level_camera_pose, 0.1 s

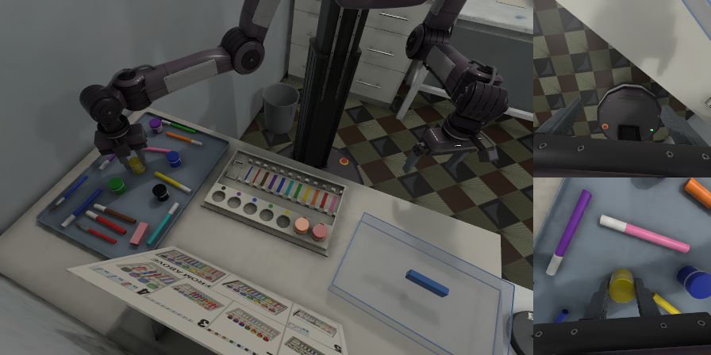R -352 634 491, 0 100 0, 96 0 26, 33. L 431 572 447, 0 100 0, -99 0 -14, 110. Base. Camera 670, 2 82 58, 100 -2 0
R412659373500600500596500526033 L608643362500600500401500486110 B500500500

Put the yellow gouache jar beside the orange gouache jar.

R412657373500600500596500526000
